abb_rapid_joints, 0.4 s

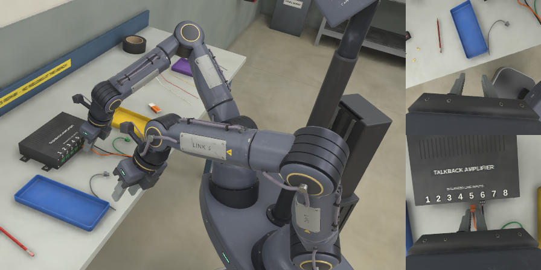R joints -113 -37 -117 105 -77 61 73, 458 -417 28, 21 -21 -96, -71 -71 0, 11. L joints -26 29 21 98 -35 52 -7, 436 -63 163, 29 -21 -93, -91 -37 -20, 39. Torso joints 481. Camera 626 579 854, -40 -70 -59, -91 39 16
T_ROB_R: MoveAbsJ [-113.4,-36.7,-116.8,105.3,-76.5,61.3,73.1], vmax, fine, tool0;
T_ROB_R: g_MoveTo 10.9;
T_ROB_L: MoveAbsJ [-26.1,29.4,20.6,98.1,-35.2,51.6,-7.4], vmax, fine, tool0;
T_ROB_L: g_MoveTo 38.5;
Set_torso [480.6];

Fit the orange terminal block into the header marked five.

T_ROB_R: MoveAbsJ [-113.5,-37.6,-116.6,103.2,-75.4,62.0,71.0], vmax, fine, tool0;
T_ROB_R: g_MoveTo 0.2;
